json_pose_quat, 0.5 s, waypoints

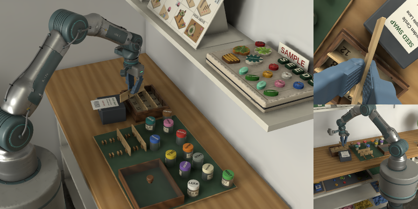R 664 -107 119, -1 0 -100, 25 97 0, 4. Base. Camera -811 -1006 1201, 74 39 -56, 47 -88 1
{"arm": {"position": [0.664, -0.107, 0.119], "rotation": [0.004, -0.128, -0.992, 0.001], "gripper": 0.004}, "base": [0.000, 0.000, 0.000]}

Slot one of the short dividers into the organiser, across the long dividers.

{"arm": {"position": [0.768, -0.089, 0.105], "rotation": [-0.003, -0.340, -0.940, -0.002], "gripper": 0.000}}
